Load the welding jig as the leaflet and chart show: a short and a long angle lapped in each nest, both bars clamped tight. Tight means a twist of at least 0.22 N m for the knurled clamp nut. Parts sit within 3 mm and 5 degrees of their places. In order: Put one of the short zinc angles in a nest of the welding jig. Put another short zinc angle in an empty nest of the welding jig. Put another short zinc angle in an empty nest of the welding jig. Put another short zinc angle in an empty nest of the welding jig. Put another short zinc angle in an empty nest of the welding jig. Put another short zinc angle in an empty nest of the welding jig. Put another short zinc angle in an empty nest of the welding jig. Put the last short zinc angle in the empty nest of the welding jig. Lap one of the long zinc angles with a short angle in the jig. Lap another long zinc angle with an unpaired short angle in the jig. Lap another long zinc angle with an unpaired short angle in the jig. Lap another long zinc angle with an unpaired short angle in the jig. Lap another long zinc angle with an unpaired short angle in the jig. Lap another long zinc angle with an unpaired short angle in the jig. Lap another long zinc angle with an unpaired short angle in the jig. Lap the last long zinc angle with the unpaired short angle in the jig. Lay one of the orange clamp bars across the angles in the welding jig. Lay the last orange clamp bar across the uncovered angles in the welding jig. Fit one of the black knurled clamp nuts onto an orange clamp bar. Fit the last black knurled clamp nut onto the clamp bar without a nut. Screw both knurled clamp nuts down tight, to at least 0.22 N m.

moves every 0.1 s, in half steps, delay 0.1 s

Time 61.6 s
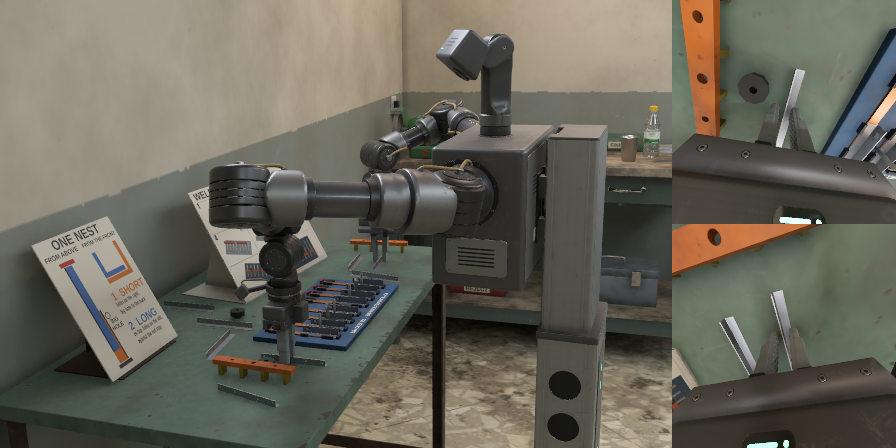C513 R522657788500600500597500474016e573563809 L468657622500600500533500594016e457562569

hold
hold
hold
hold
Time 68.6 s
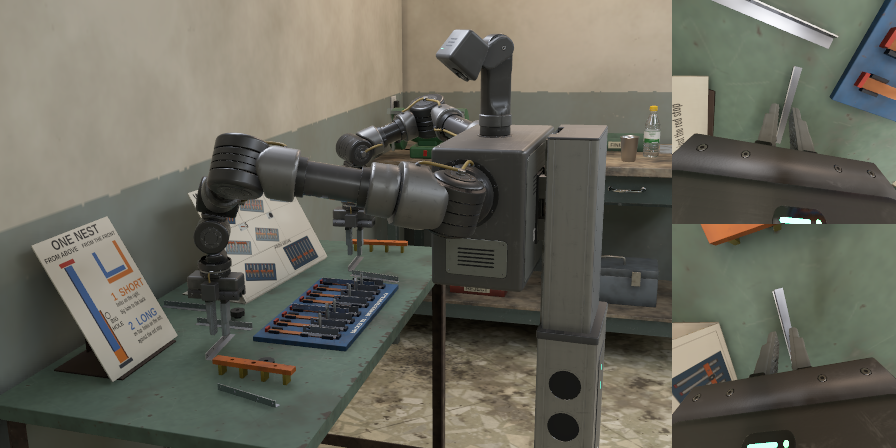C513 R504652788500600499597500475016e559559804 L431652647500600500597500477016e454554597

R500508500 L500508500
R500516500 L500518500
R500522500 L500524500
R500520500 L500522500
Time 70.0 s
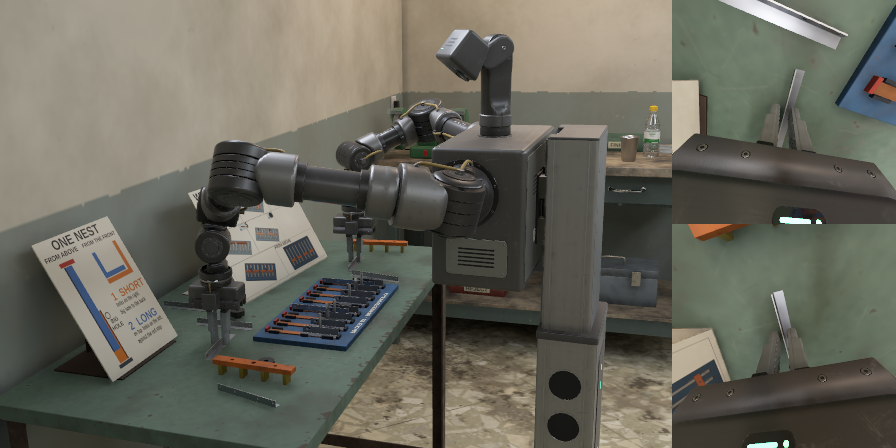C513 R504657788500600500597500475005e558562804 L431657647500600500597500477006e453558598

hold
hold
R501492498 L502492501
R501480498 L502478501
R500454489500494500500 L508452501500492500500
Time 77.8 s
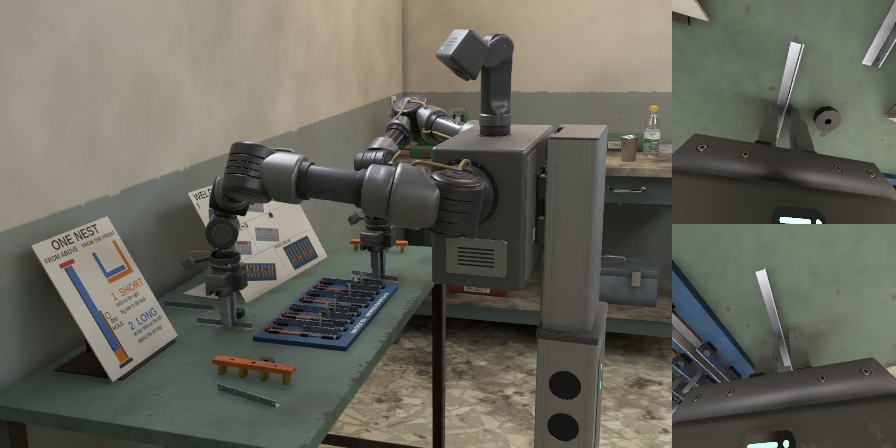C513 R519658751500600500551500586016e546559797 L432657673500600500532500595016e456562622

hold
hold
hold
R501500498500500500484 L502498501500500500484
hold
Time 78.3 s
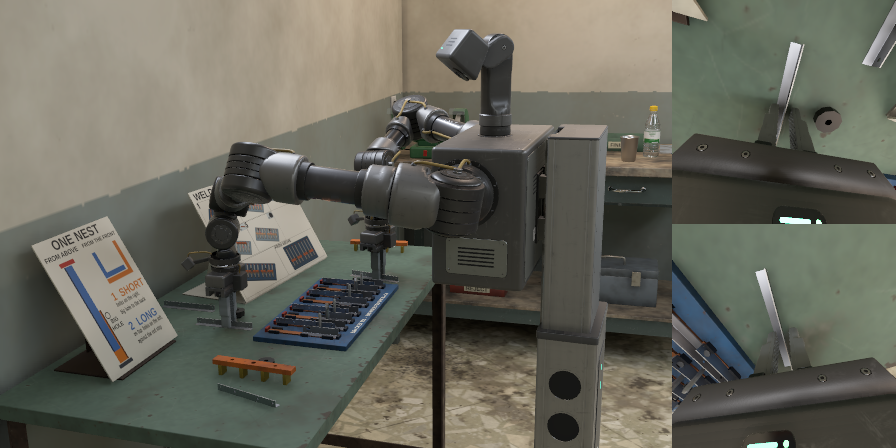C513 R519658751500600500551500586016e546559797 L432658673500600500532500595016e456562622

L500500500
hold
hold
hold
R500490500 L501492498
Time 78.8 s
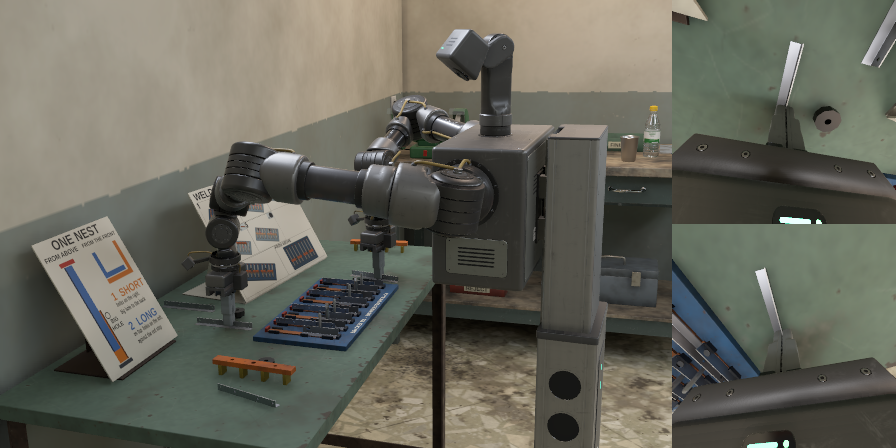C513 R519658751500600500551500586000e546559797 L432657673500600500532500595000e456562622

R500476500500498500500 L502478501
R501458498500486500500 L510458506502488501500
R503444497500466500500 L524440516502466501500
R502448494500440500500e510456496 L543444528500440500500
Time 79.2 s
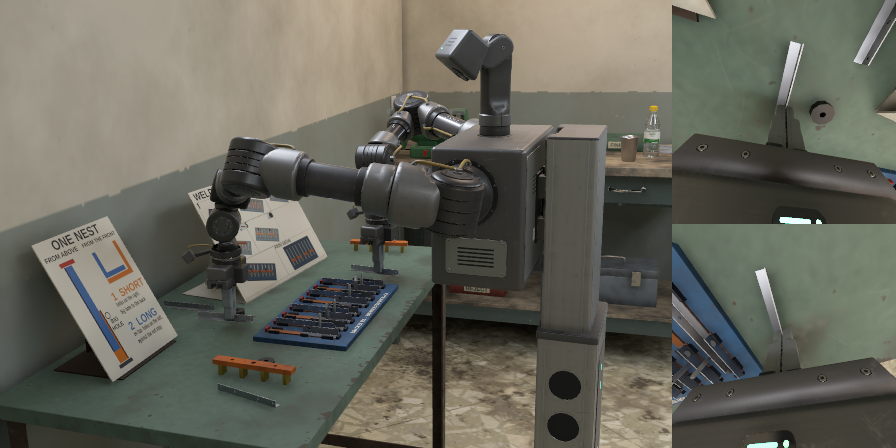C513 R519652751500600500545500589000e547556797 L433652674500600500526500596000e456560622

R504470491500416500500e501470492 L559468541498416499500e509484525
R502490490500408500500 L562492544499412497500e511492532
R503500493500418500500 L551500540501424498500e512490530
R502500494500442500500 L535500525500450500500e509490521
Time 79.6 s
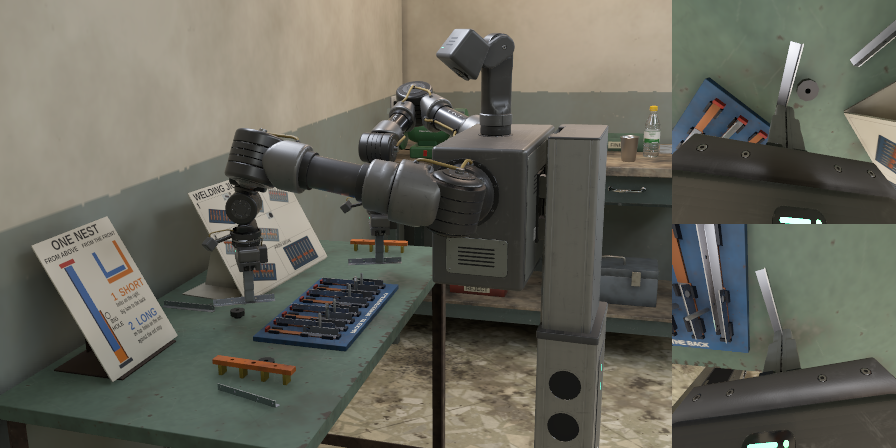C513 R520646749500600500490500600000e548550796 L444646682500600500472500596000e457556625

R502500494500468500500 L519498512500474500500e506494513
R501498496500488500500
hold
hold
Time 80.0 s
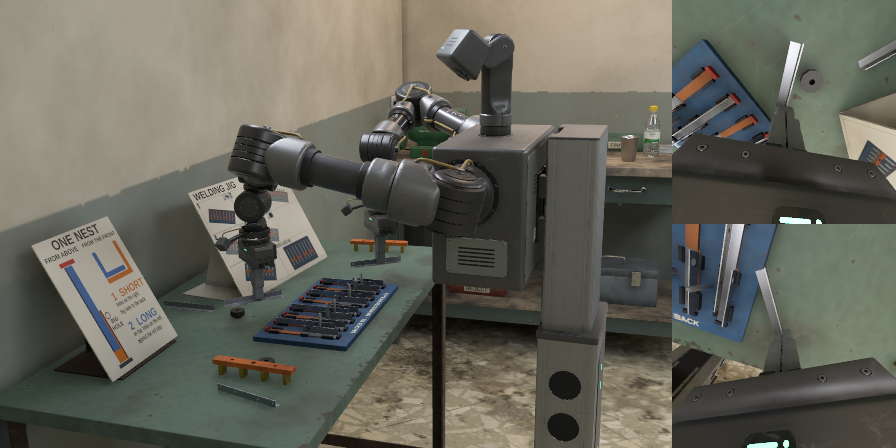C513 R520646748500600500469500595000e547550796 L448646684500600500456500590000e459555628

hold
hold
R500500500 L503500499 B500500501
B500500507
B500500520
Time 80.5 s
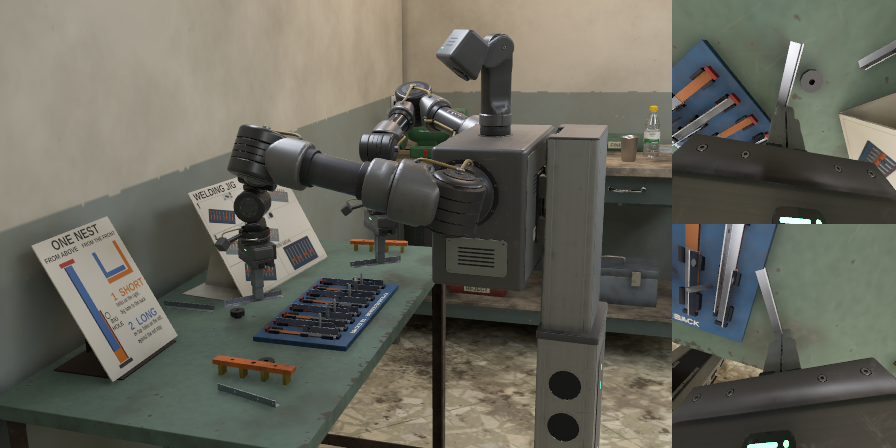C513 R520646748500600500469500595000e546550795 L448646684500600500456500590000e459555627

L499500497 B500500535
L498500495 B500500549
R498498495 B500500559
B500500567
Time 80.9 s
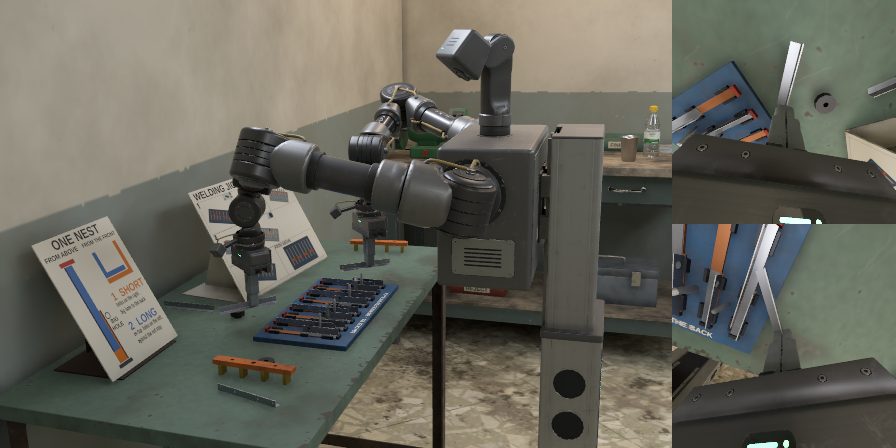C513 R511646742500600500461500592000e534550791 L445646671500600500448500585000e461555615

R499500497500498500500 L501500498 B500500571
L501498498 B499500572
B499500572
B499500567
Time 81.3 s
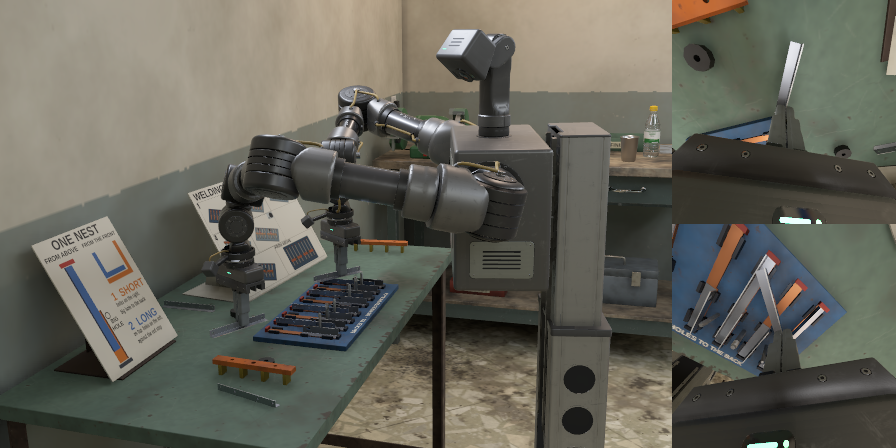C513 R493646723500600500442500581000e505550776 L444646640500600500431500572000e472555589

B499500559
B499500548
B500500537
L500500504 B500500523
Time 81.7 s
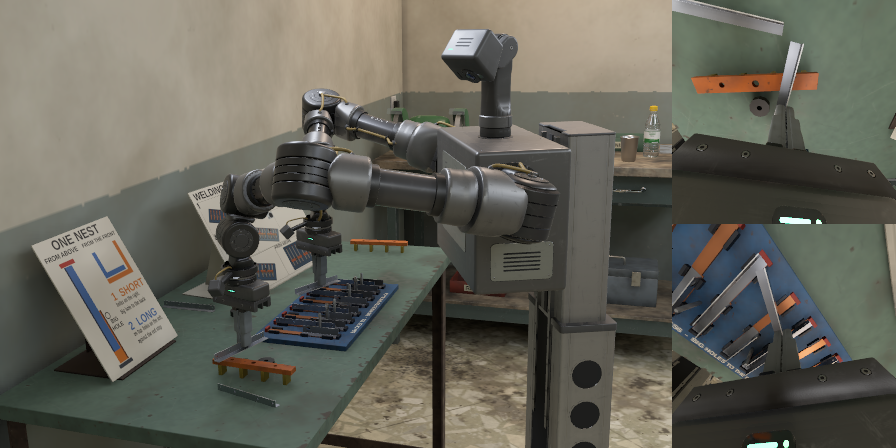C513 R482646705500600500428500569000e484550760 L449646614500600500419500559000e485555569

R501500503
R502500505500502500500 L500500504
L500498504
hold
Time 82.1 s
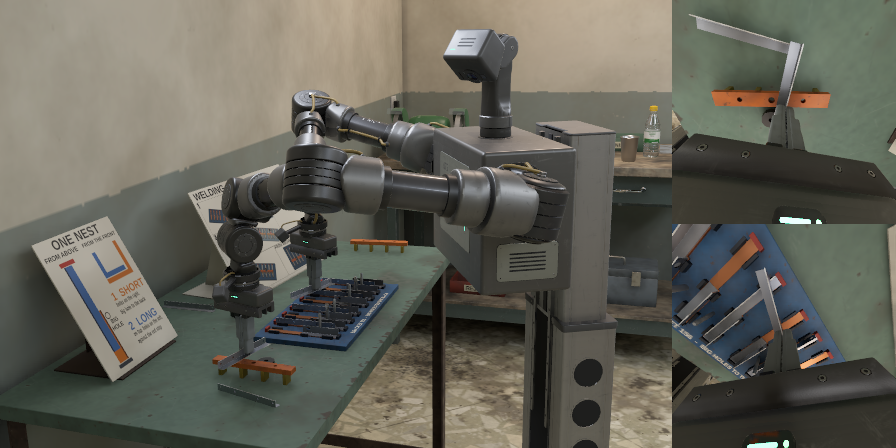C513 R480646701500600500425500567000e479550755 L450646609500600500417500555000e488555565

hold
R501500498500498500500 L500500500500498500500
R501500498500492500500 L504500506500492500500
R503500499500480500500 L509500516500480500500
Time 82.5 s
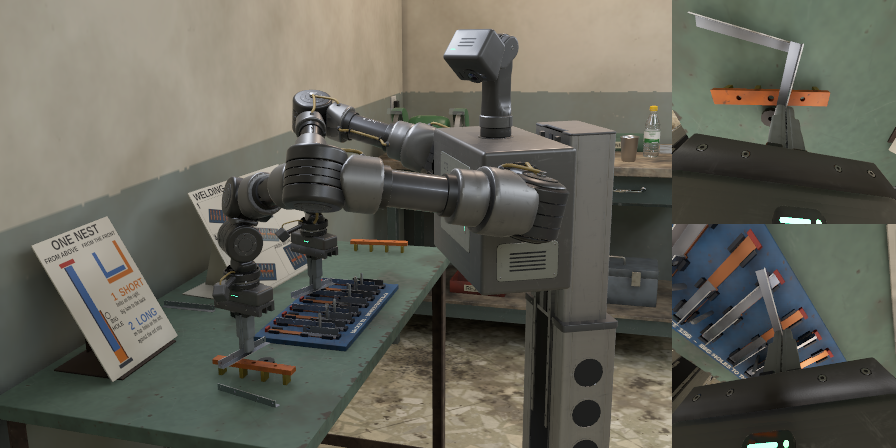C513 R480646701500600500425500567000e480550756 L450646609500600500416500555000e488555566

R505498498500454500500 L517500537500454500500e496502522
R507498494500426500500 L526500558500426500500e494498536
R509500493500406500500 L534498576500406500500e494496547
R510500491500394500500 L539498585500396500500e494500553
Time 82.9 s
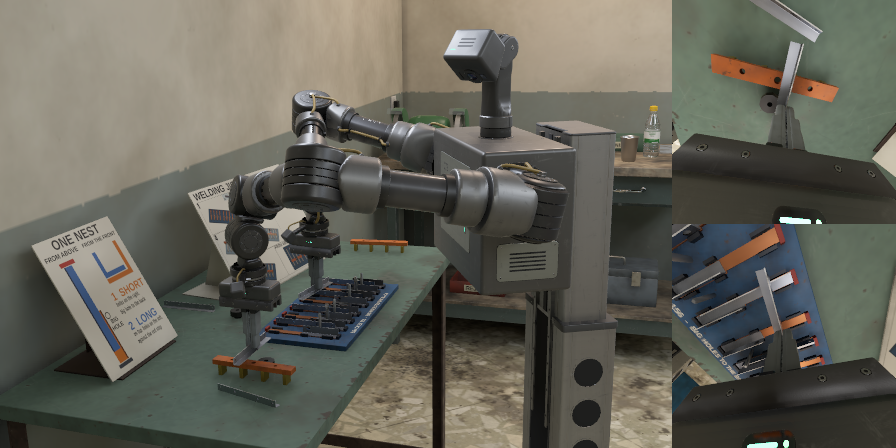C513 R481646701500600500409500541000e479550755 L453646616500600500404500527000e487555570

R510500491500390500500 L541500587500390500500e495496561
R510500491500390500500 L539500585500390500500e496500563
R512500492500390500500 L539500585500388500500e499498566
R512500492500392500500 L538500582500392500500e500508565
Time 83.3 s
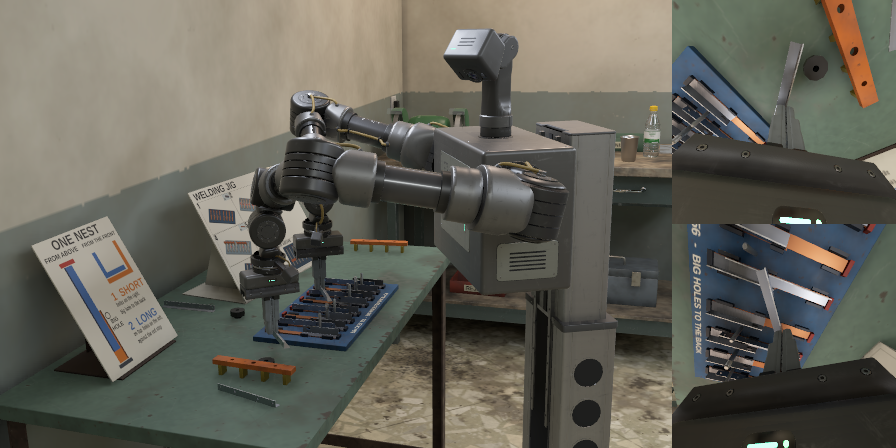C513 R483646699500600500406500467000e478550753 L461646633500600500411500454000e486555582

R509498493500398500500 L534498572500406500500e500514554
R509500493500408500500 L527500556503426499500e500518539
R507500494500434500500 L516500535503454499500e500510526
R504500495500462500500 L507500514500480500500e500506511
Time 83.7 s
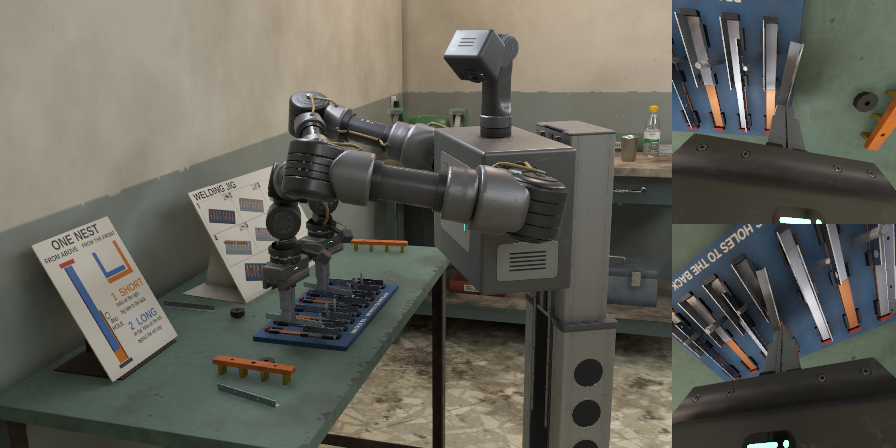C513 R485646697500600500451500413000e477551751 L468646648500600500458500409000e486557593

R501498498500484500500 L503500503500494500500
hold
R500502500 L500504500
R500504500500500500500 L500508500
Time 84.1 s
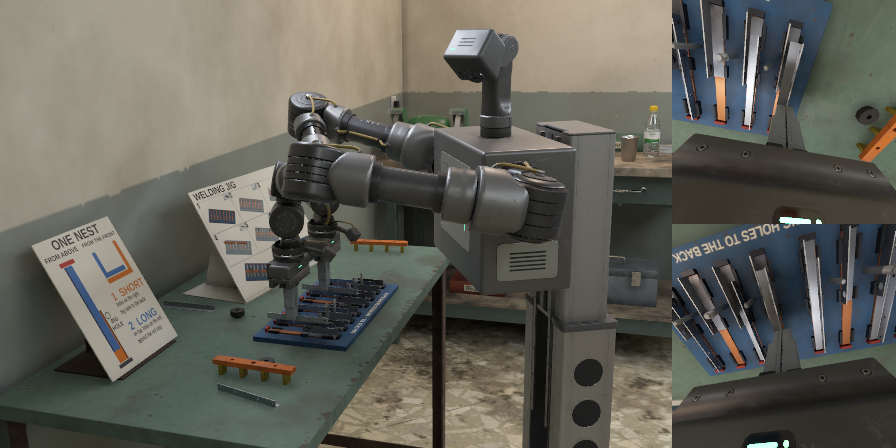C513 R485646697500600500467500406000e477551751 L469646650500600500467500406000e486558595

R500504500
hold
hold
R501500498
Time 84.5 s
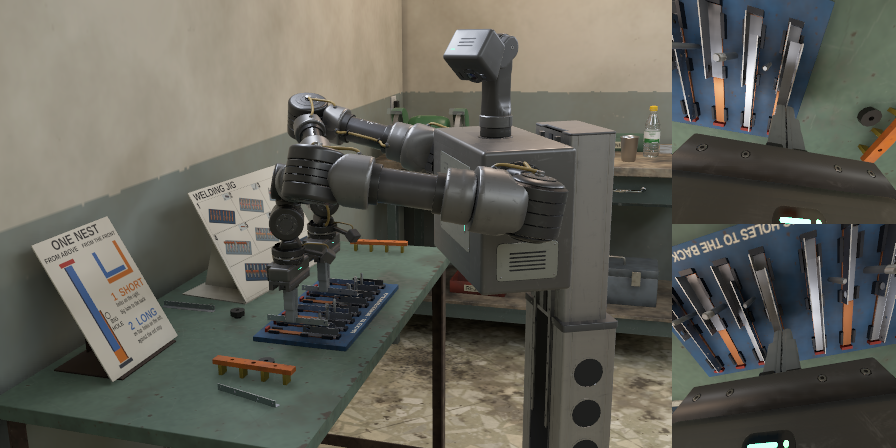C513 R485647697500600500467500406000e477551751 L469647650500600500467500406000e486559595

hold
R500502500 L500504500
R500508500 L498508499500498500500
R500514500500498500500 L500514500
R500520500 L500518500
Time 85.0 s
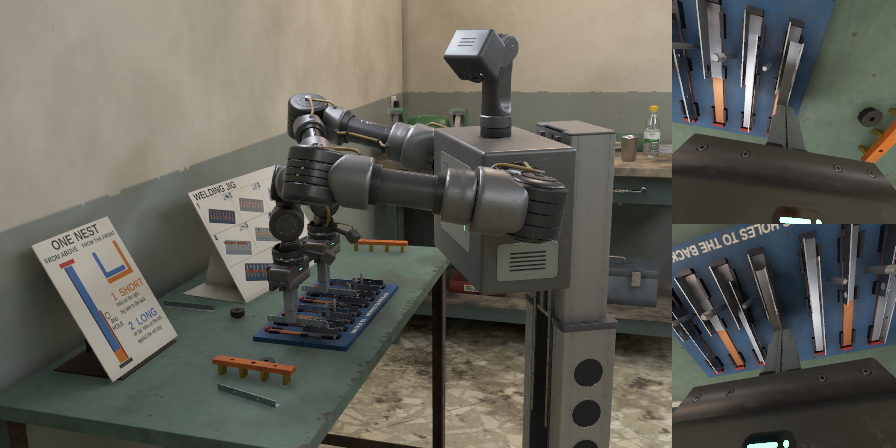C513 R485648697500600500467500406000e477552751 L469648650500600500467500406000e486559595

R502520501 L500520500
R502518501 L502518501
R501514503 L502516501
R499510502 L499512502
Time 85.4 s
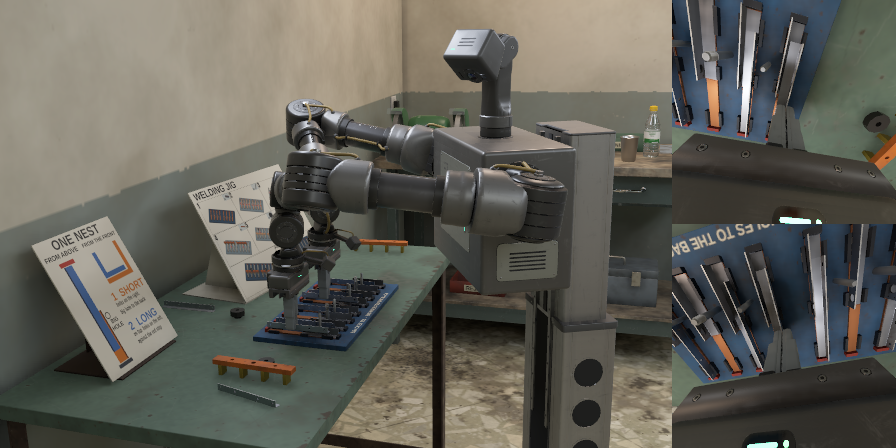C513 R485652697500600500468500405000e476556750 L469652650500600500468500405000e485563596

R497508501 L497508501
R497506501 L498506499
hold
hold
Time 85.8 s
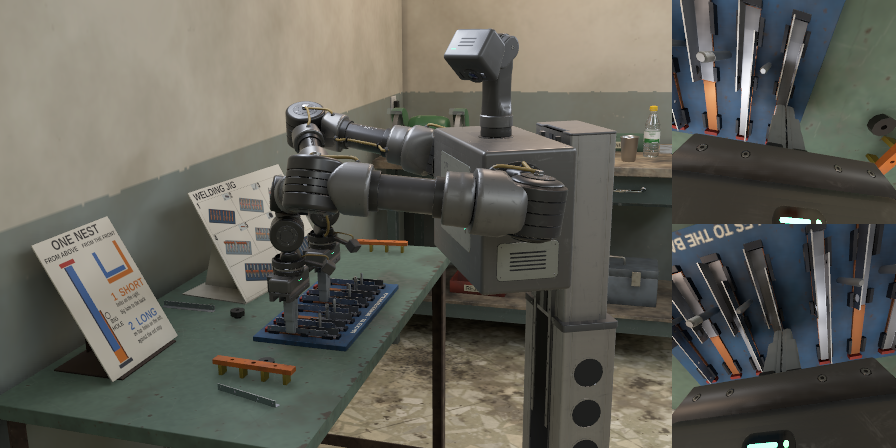C513 R485653697500600500468500405000e476557751 L469654651500600500467500405000e485564596

hold
R500500500500500500500 L500500500
hold
hold
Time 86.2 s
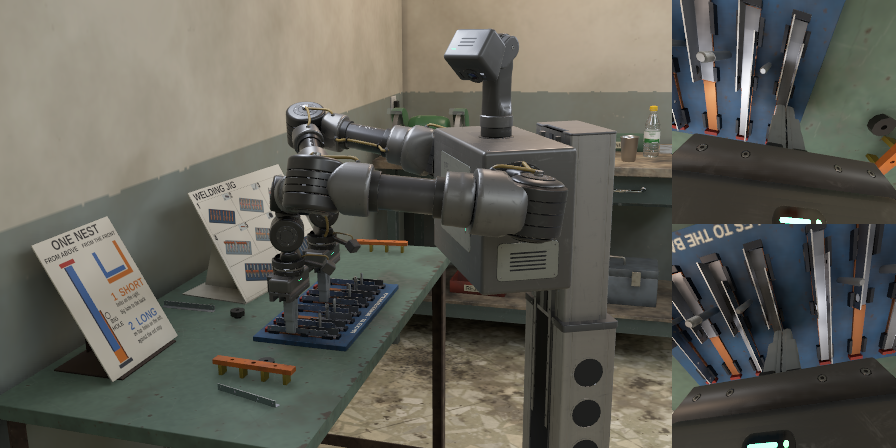C513 R485654697501600500468500405000e476557751 L469654651500600500467500405000e485564596

hold
R500500500500500500516 L500500500500500500516
hold
hold
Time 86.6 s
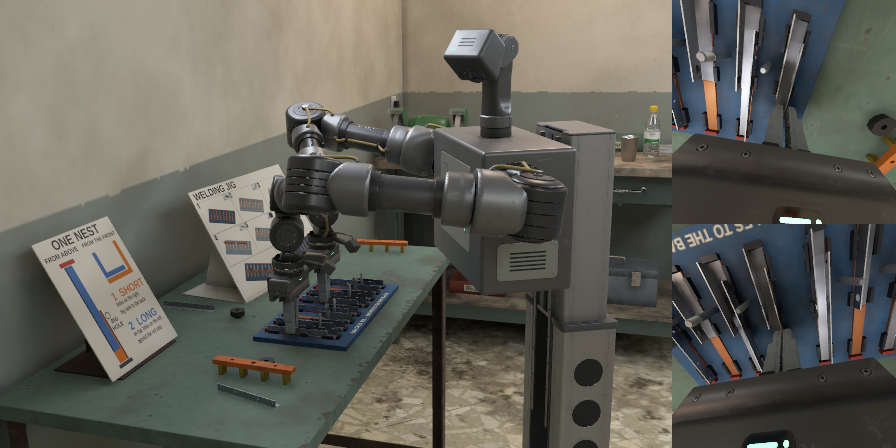C513 R485654697501600500468500405009e476557751 L469654651500600500467500405012e485564596

L500500500
R500494500 L500494500
R498484499501500503500 L501482498
R496462499501506503500 L501472498
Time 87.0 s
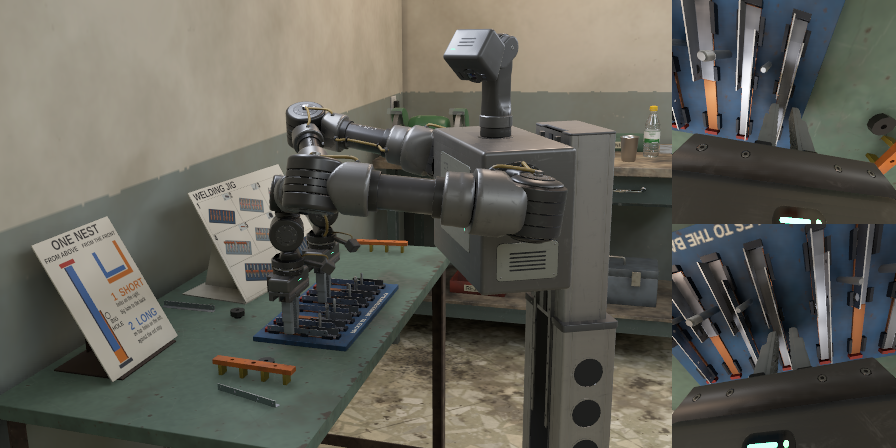C513 R485653697501600500468500405016e476557751 L469653651500600500467500405016e485563596

R491428494500518500500 L499470497499502502500
R481400493500540500500 L499476493500510500500
R471388491500568500500e534412507 L495488481500530500500
R460398486500592500500e530422499 L489496463500554500500
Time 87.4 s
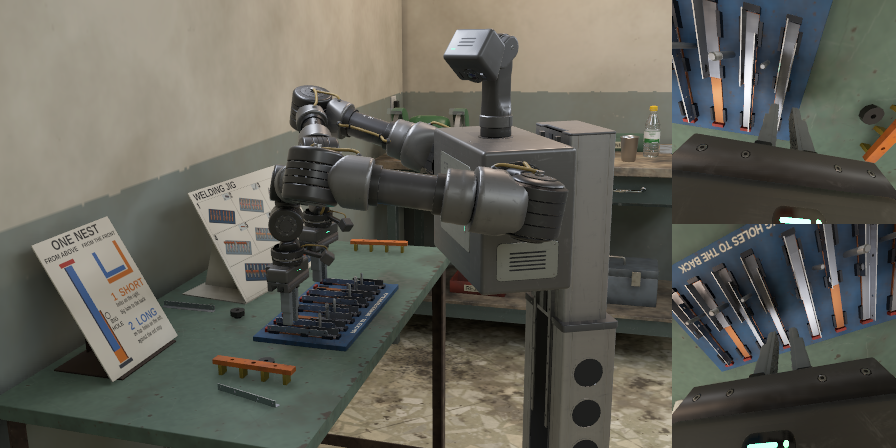C513 R482637697500600500450500414016e479547752 L468648650500600500463500407016e486560595

R453424483501604498500e521444491 L484500444500580500500
R450456484501610498500e512456481 L481502430500598500500
R451482489500610500500e504474480 L480500425500608500500
R451496489500610500500e494494483 L480500427500610500500
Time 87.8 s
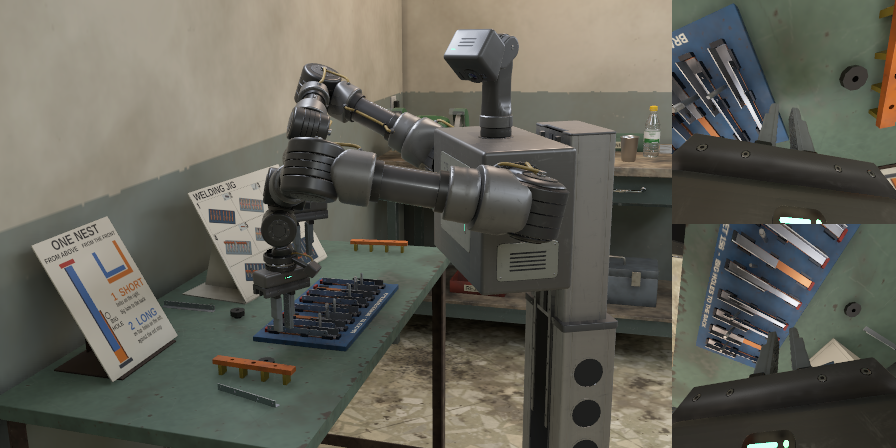C513 R473624694500600500405500470016e484534751 L465648638500600500417500444016e486555587

R452500491500610500500e489508485 L480500427500610500500
R451500493500610500500e487510484 L478500426500610500500
R451500493501610503500 L478498425500610500500
R453502494501608503500 L480500425500610500500e514466465
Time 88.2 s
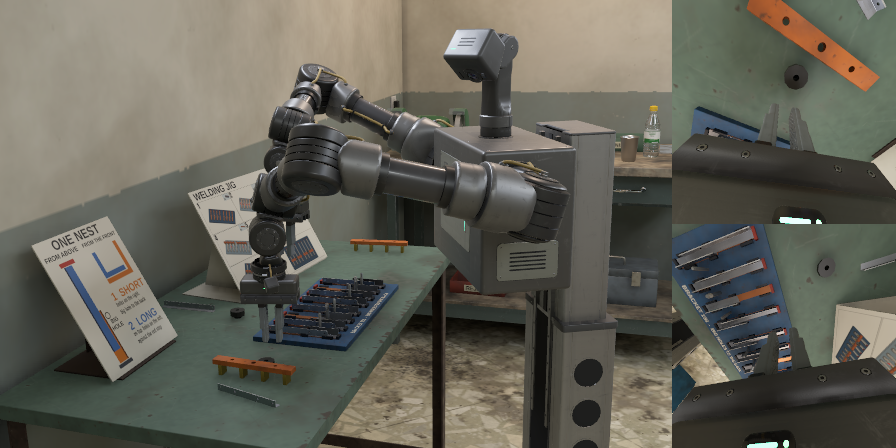C513 R463623692501600500411501546016e482534747 L461648623500600501402500518016e488549576

R454500497500610500500e495498481 L480500425499610502500e514472465
R453500499500612500500e497494481 L478498425499612502500e511488455
R452498500499610502500e492502482 L480498427500612500500e508506447
R451500498499610502500e489514485 L478500425500612500500e506512447
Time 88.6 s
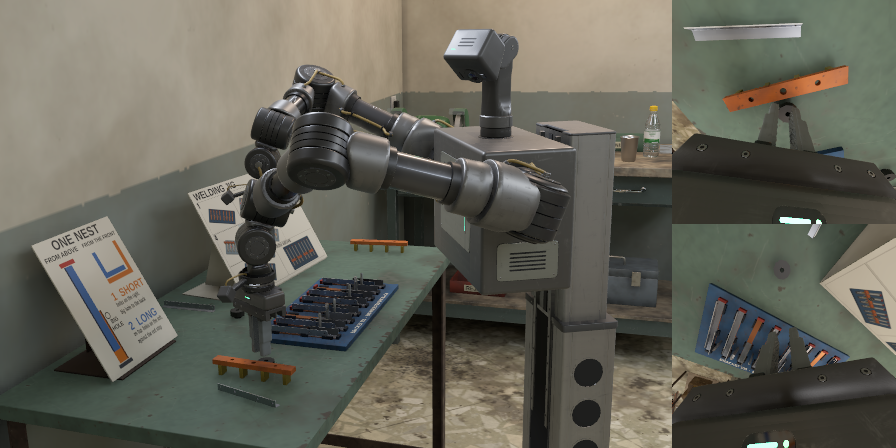C513 R453624691501600500469500595016e480534744 L456648608500600500443500582016e490545568

R451500500500610500500e490506481 L478500425500610500500e509516445
R454500503500612500500e492500477 L478500426500610500500e509516450
R453498505502610501500e491506479 L479500429499606502500e509514456
R454500507502610501500e488516482 L484500438499594502500e509514462
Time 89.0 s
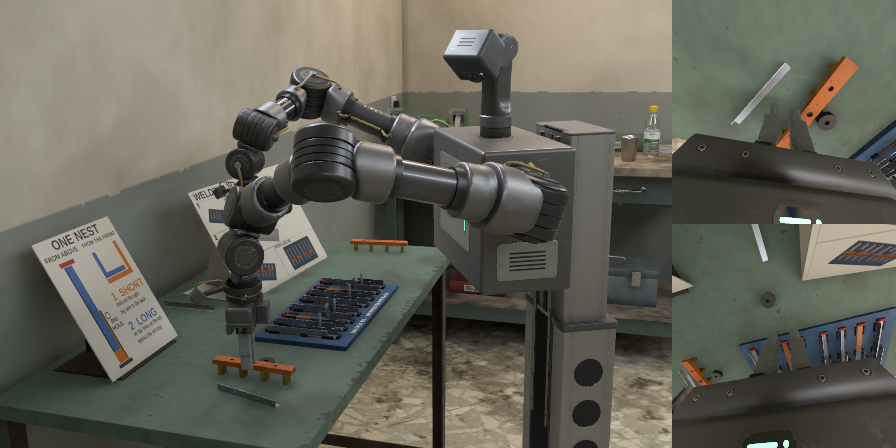C513 R443623692500600500545500589016e478536740 L452648593501600501516499599016e492547557

R454500507500610500500e491508479 L490500455500568500500e507512473
R452500507499610502500e491506479 L493506474500542500500e501510486
R451500509499610502500e489512478 L496518488
R454502512500610500500e490510477 L499524497
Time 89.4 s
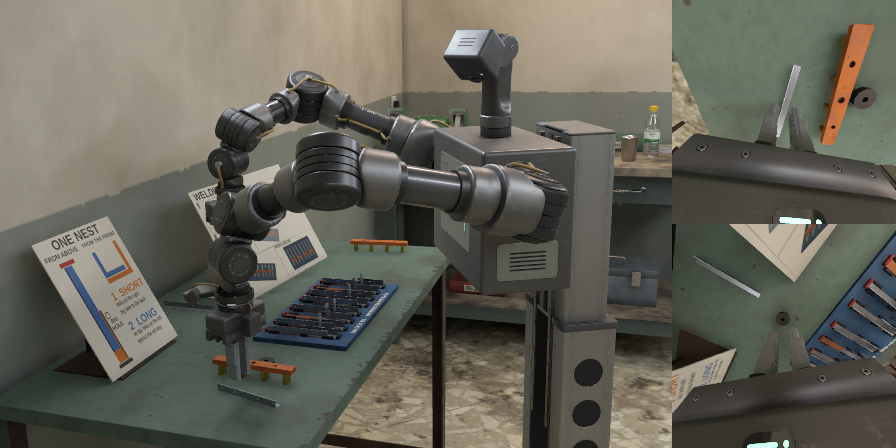C513 R434623693500600500595500532016e476538736 L450649584500600500556499583016e494550551

R454500514500612500500e491510475 L500522500
R454498514502612501500e490510472 L499514502500500500500
R455500515500610500500e488512470
R453500516500608500500e488516470
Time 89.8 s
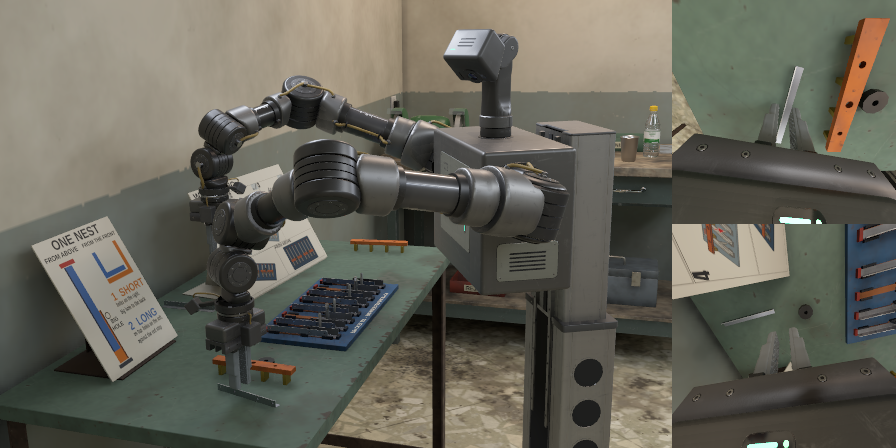C513 R424624696500600500589500455016e474540731 L450652584500600500556500583016e493552551

R452500517500610500500e488518465
R454500518502610501500e489522463
R455500521502610501500e488522459
R461500517500592500500e491522462
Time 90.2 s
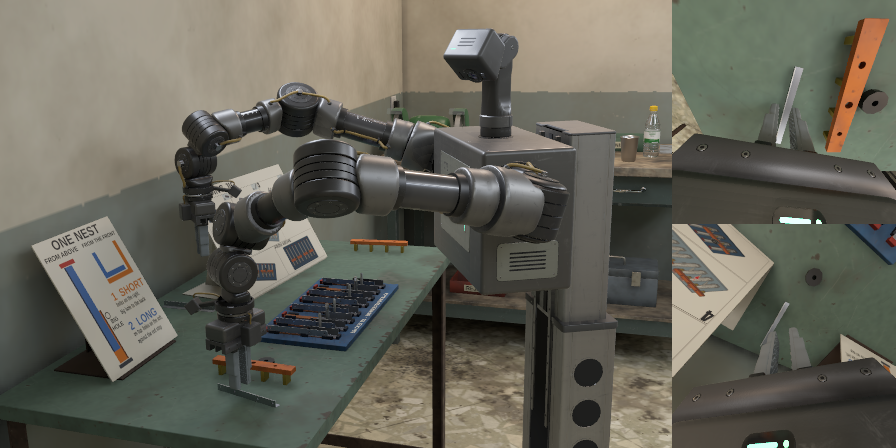C513 R414623699501600500532500405016e472544723 L450653584500600500556500583016e493553551

R477498510499552502500
hold
R502500501502502501500
hold
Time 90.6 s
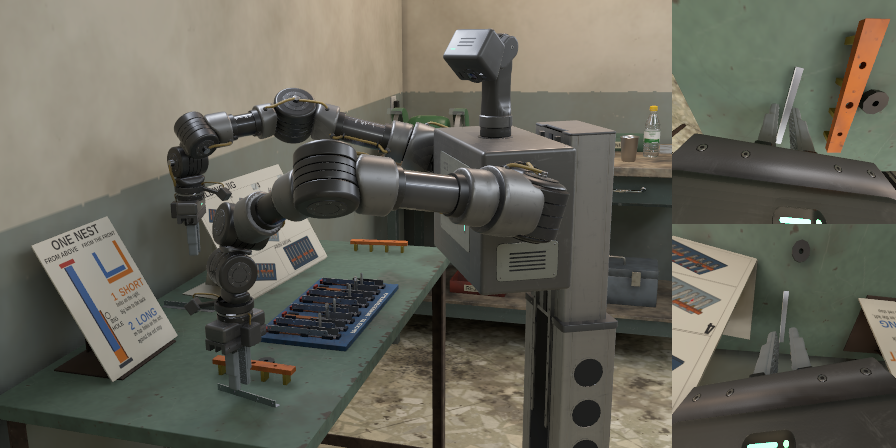C513 R410623701500600500499500400016e470547718 L450653584500600500556500583016e493553551

R500500500500502500500
R490500504500524500500
R478500513500552500500e494520467
R477500510500552500500e495518464
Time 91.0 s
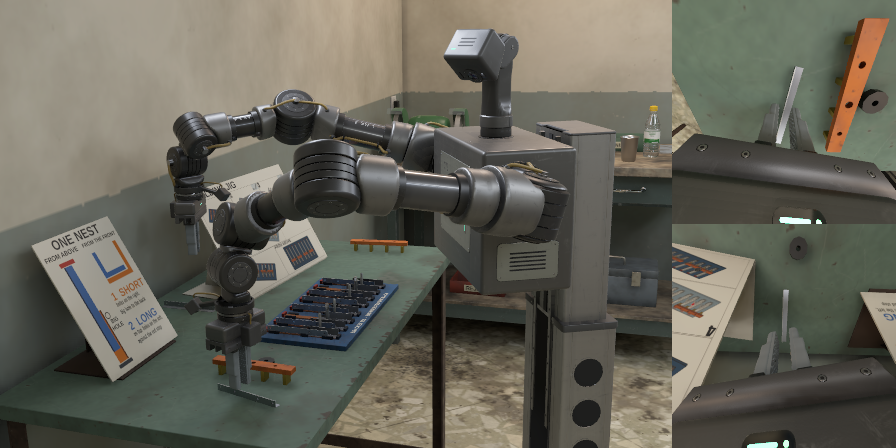C513 R409624702500600500488500401016e470547717 L450652584500600500556500583016e493553551

R485500505500532500500e497512475
R495510502500514500500e497512492
R499524502e496514505
R499548502e494526515
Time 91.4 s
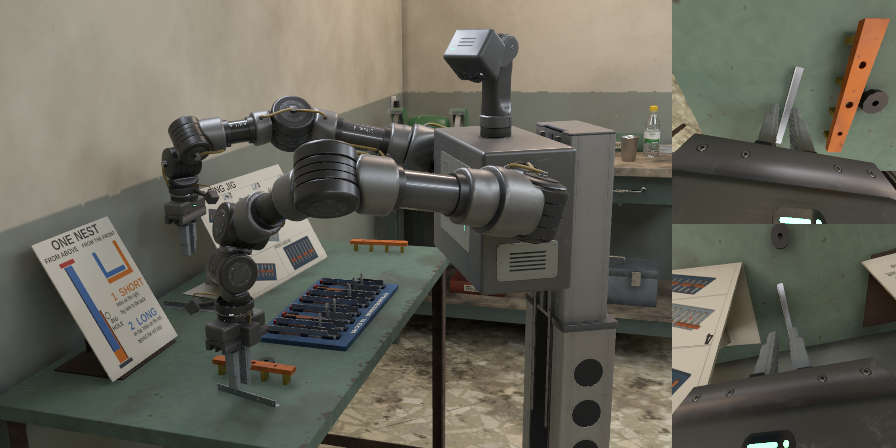C513 R407625703500600500467500406016e469551712 L450652584500600500556500583016e493552551

R499570502
R500588500
R500592500
R500584500
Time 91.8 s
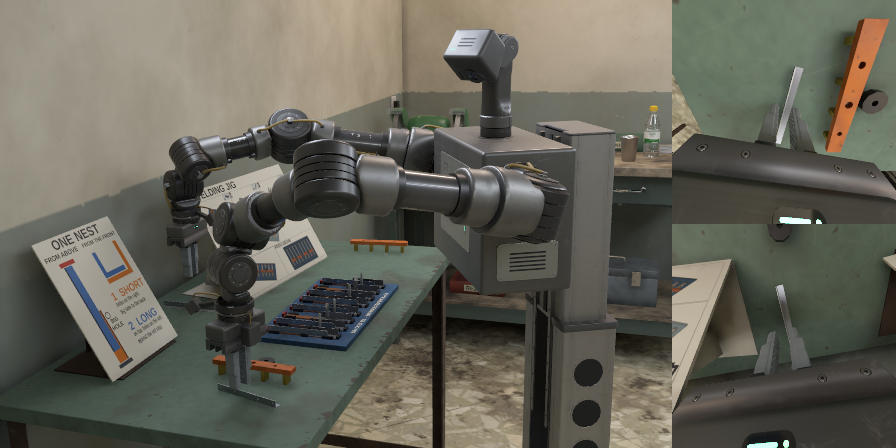C513 R406640703500600500467500405016e468558714 L450652584500600500556500583016e493553551

R500568500
R500544500
R500522500
R500506500
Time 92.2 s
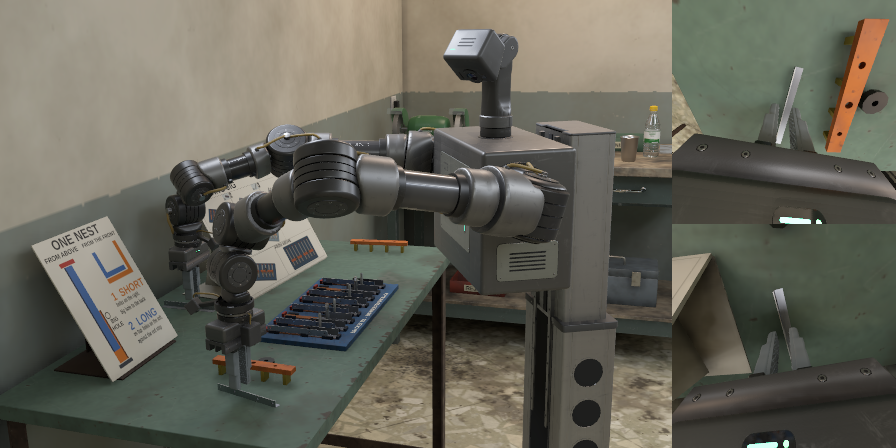C513 R406652703500600500467500405016e466567715 L450652584500600500556500583016e493553551

hold
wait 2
R500508500 L500508500
R500518500 L502518501
R500522500 L502522501
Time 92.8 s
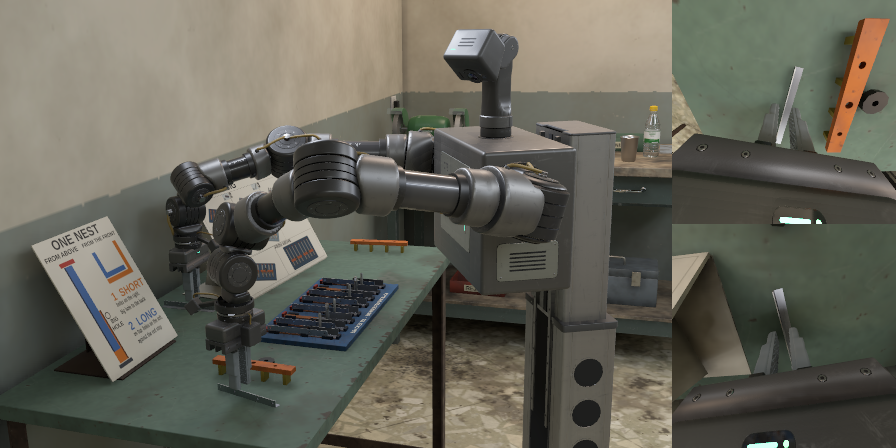C513 R407653703500600500467500405016e466569715 L450653584500600500556500583016e492554551

R500520500 L500520500
R500516500 L500514500
R501510498 L500510500
hold
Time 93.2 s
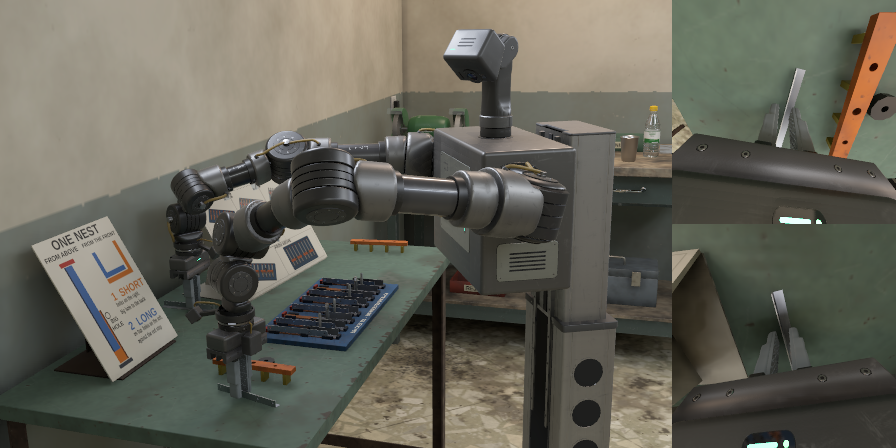C513 R406657703500600500467500405016e466571715 L450657584500600500556500583016e492556551

L500500500500502500500
hold
hold
hold
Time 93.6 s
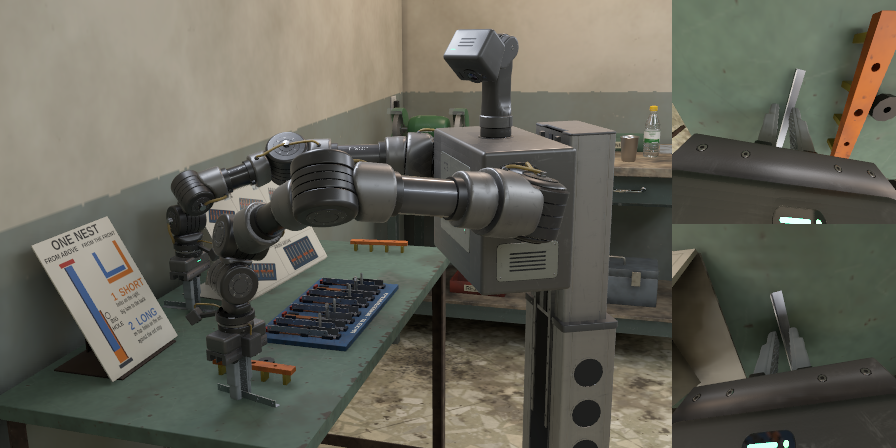C513 R406658703500600500467500405016e466572714 L450657584500600500557500582016e492556552

R500500500500500500484 L500500500500500500484
hold
hold
hold
R502492501 L502492501
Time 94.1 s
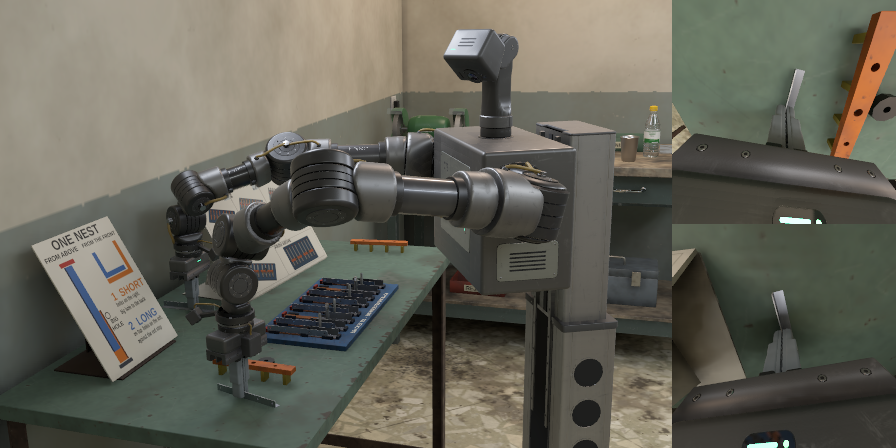C513 R406658703500600500467500405000e466572714 L450657584500600500557500582000e492556552

R500478500 L502478501
R500450500 L504458510499496502500
R500418500 L515440527499488502500
R502394501 L524444548500480500500
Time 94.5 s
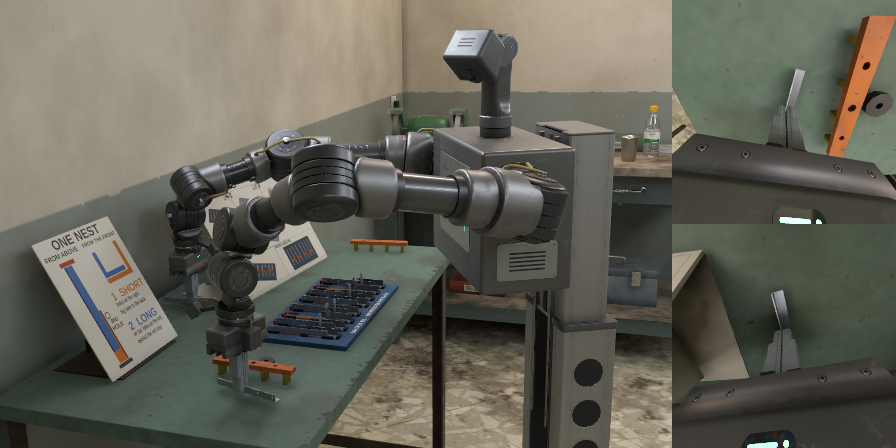C513 R406653703500600500467500405000e466568715 L450653585500600500556500583000e492553551

R504384501 L532468566500474500500
R502390501 L528490561498478499500
R500402500e514436482 L517500537498486499500
R505428498500492500500e514438497 L507502516
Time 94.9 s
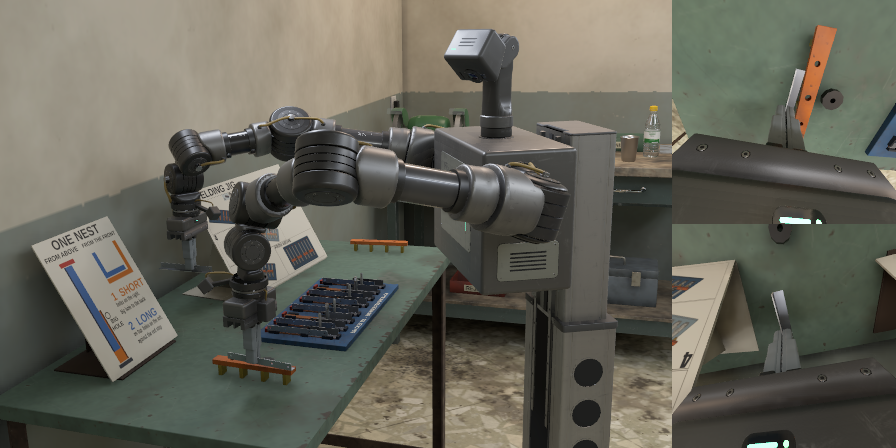C513 R407631703500600500467500405000e468555713 L455646596499600500543501590000e492549555

R515460495500478500500
R532486491500454500500
R547496484500426500500 L499498502
R559498481500406500500
